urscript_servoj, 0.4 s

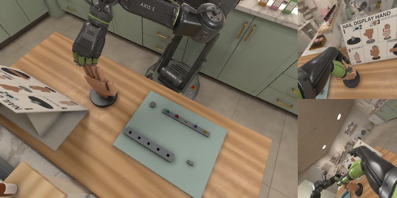R joints 22 35 20 108 -90 51 -121, 521 -300 341, 32 93 17, 94 -33 5, 96, tips 15 -12 123, 21 106 124, 4 106 125, -13 107 122, -28 104 102. L joints 86 13 -69 69 43 -82 85, 676 38 211, 19 -29 -94, -88 -47 -3, 5, tips 15 -32 124, 16 -62 126, 7 -43 72, -10 -39 63, -21 -39 58. Torso joints 439. Base. Camera 806 459 643, -36 -33 -87, -69 72 1
servoj([0.3762, 0.6058, 0.3439, 1.8883, -1.5794, 0.8882, -2.1112]) # right
rq_move(0) # right
set_thumb([0.015, -0.012, 0.123]) # right
set_index([0.021, 0.106, 0.124]) # right
set_middle([0.004, 0.106, 0.125]) # right
set_ring([-0.013, 0.107, 0.122]) # right
set_little([-0.028, 0.104, 0.102]) # right
servoj([1.5015, 0.2285, -1.1981, 1.1992, 0.7497, -1.4331, 1.4750]) # left
rq_move(242) # left
set_thumb([0.015, -0.032, 0.124]) # left
set_index([0.016, -0.062, 0.126]) # left
set_middle([0.007, -0.043, 0.072]) # left
set_ring([-0.010, -0.039, 0.063]) # left
set_little([-0.021, -0.039, 0.058]) # left
set_torso([0.439])
set_base([0.000, 0.000, 0.0000])

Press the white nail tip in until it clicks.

servoj([1.5143, 0.2089, -1.1892, 1.1705, 0.7619, -1.4735, 1.4963]) # left
set_index([0.015, -0.061, 0.125]) # left
set_middle([0.007, -0.044, 0.074]) # left
set_ring([-0.010, -0.040, 0.066]) # left
set_little([-0.021, -0.039, 0.059]) # left
set_base([0.000, 0.000, -0.0001])
